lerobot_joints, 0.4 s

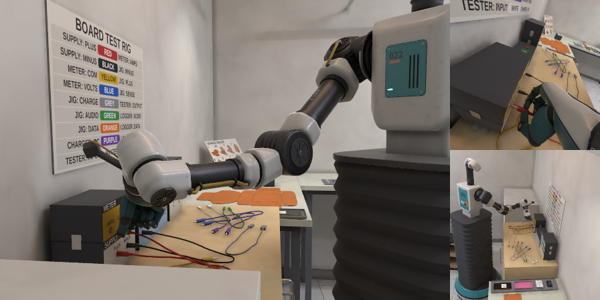R joints 45 -5 45 -43 -105 140, 555 -316 959, 25 -25 -94, -71 -71 0, 0, tips 18 38 106, 20 58 108, 6 45 63, -10 43 56, -22 42 51. Torso joints 449. Base. Camera 823 428 1198, -57 -82 -8, -82 57 -1
{"j1.pos": 44.8, "j2.pos": -4.8, "j3.pos": 45.2, "j4.pos": -42.7, "j5.pos": -105.3, "j6.pos": 139.7, "grip.pos": 0, "thumb_x.pos": 18.2, "thumb_y.pos": 38.1, "thumb_z.pos": 106.0, "index_x.pos": 19.6, "index_y.pos": 58.1, "index_z.pos": 107.5, "middle_x.pos": 6.4, "middle_y.pos": 44.6, "middle_z.pos": 63.2, "ring_x.pos": -10.0, "ring_y.pos": 43.1, "ring_z.pos": 55.7, "little_x.pos": -21.9, "little_y.pos": 42.0, "little_z.pos": 51.0, "t1.pos": 449.2, "forward.pos": 0.0, "left.pos": 0.0, "turn_left.pos": 0.0}

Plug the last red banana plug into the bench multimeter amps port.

{"j1.pos": 45.6, "j2.pos": -4.4, "j3.pos": 43.9, "j4.pos": -42.3, "j5.pos": -104.7, "j6.pos": 140.0, "grip.pos": 0, "thumb_x.pos": 19.9, "thumb_y.pos": 46.0, "thumb_z.pos": 102.3, "index_x.pos": 20.4, "index_y.pos": 50.6, "index_z.pos": 103.4, "middle_x.pos": 6.4, "middle_y.pos": 44.6, "middle_z.pos": 63.1, "ring_x.pos": -10.1, "ring_y.pos": 43.4, "ring_z.pos": 55.4, "little_x.pos": -21.3, "little_y.pos": 41.2, "little_z.pos": 50.8, "t1.pos": 449.2, "forward.pos": 0.0, "left.pos": 0.1, "turn_left.pos": 0.0}
